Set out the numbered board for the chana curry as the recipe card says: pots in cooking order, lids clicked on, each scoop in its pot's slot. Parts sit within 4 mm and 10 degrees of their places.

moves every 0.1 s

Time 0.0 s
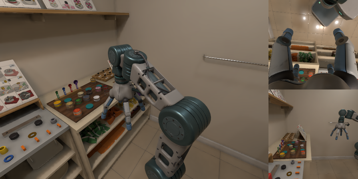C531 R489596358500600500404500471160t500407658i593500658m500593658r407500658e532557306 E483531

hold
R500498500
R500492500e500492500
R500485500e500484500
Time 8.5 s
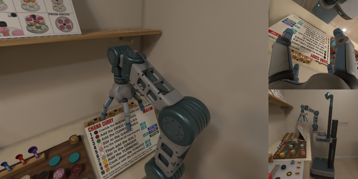C531 R488596358500600500404500471160t500407658i593500658m500593658r407500658e533557305 E483531

B520502554
R501500500 B518502549
B516502545
B514502541
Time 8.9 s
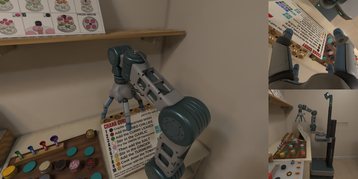C531 R488596358500600500404500471160t500407658i593500658m500593658r407500658e533557305 E483531

B512502535
B510502529
B507502522
R501500501 B505502516
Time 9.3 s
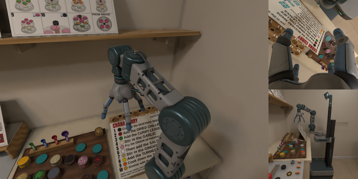C531 R488596358500600500404500471160t500407658i593500658m500593658r407500658e532557306 E483531

B503502510
hold
hold
hold
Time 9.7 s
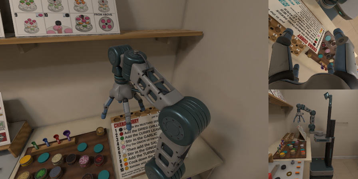C531 R488596358500600500404500471160t500407658i593500658m500593658r407500658e532557306 E483531

hold
B500500500
E512510
E537530
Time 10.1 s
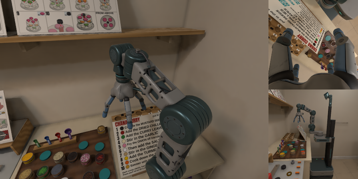C532 R492595358500600500404500473160t500407658i593500658m500593658r407500658e534556306 E485532

E565552
E579563
E571557
E546536
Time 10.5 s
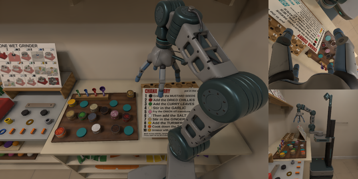C546 R531590357500600500400500503160t500407658i593500658m500593658r407500658e555551294 E502546

hold
hold
hold
hold
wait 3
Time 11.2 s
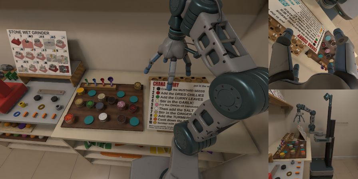C548 R537589356500600500400500508160t500407658i593500658m500593658r407500658e558550292 E505548

Re507500502
Re512500504
Re514500505
Re513500505
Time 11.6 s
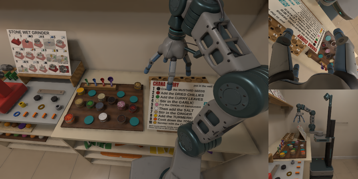C548 R537589356500600500400500508160t500407658i593500658m500593658r407500658e562550293 E505548

Re511500505
Re510500504
hold
R497503500t500509500i491500500m500491500r509500500e506501503
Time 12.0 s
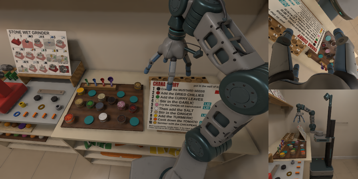C548 R537589356500600500400500508160t500407658i593500658m500593658r407500658e566550295 E505548

R487510498500498501500t500512500i488500500m500488500r512500500
R476519496500497501500t500511500i489500500m500489500r511500500
R464527494500496501500t500511499i490500499m500490499r510500499
R459531494500495500500t500511500i489500500m500489500r511500500
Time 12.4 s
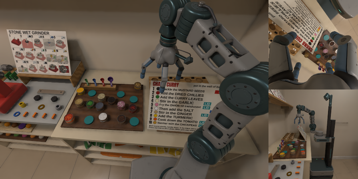C548 R530595355500600500400500505143t500419658i581500658m500581658r419500658e565551296 E505548

R463529494500494501500t500511500i489500500m500489500r511500500
R467525496500495501500t500512500i489500500m500489500r511500500e488506509
R466525497501495501500t500511500i489500500m500489500r511500500
R463529497501494501500t500511500i489500500m500489500r511500500e467528510
